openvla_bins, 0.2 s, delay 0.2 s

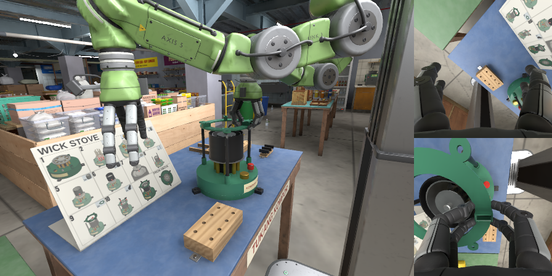R 142 -47 739, 1 95 30, 83 16 -53, 24, tips 19 -20 146, 18 20 146, -18 19 146, -18 -21 146. L -157 18 420, 4 96 28, -20 -27 94, 126, tips 18 83 141, 18 -82 142, -18 -82 142, -18 83 142. Base. Camera 1186, -4 -96 -28

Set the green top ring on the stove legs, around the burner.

128 134 130 128 128 128 18 128 128 128 128 128 128 128 128 128 128 128 128 128 128 128 128 128 128 255 128 128 128 128 128 128 128 128 128 128 128 128 128 128 128
